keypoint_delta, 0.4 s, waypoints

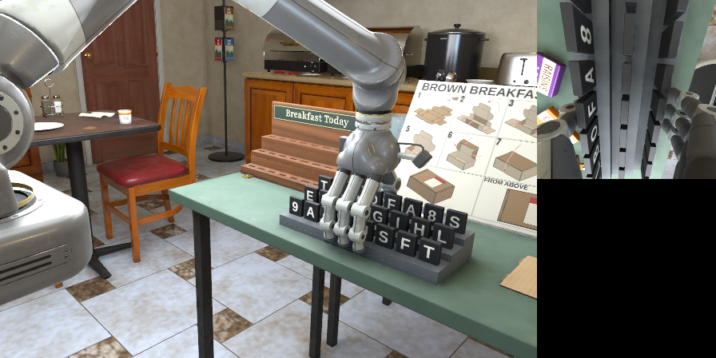R 186 306 736, 4 100 4, -70 5 -71, 130, tips 0 -79 176, 30 75 178, 0 75 178, -30 75 178. Base. Camera 340, 0 29 96, 100 -1 0

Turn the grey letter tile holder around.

R497506498510494507503506503t500498500i500502500m500502500r500502500 B500500500
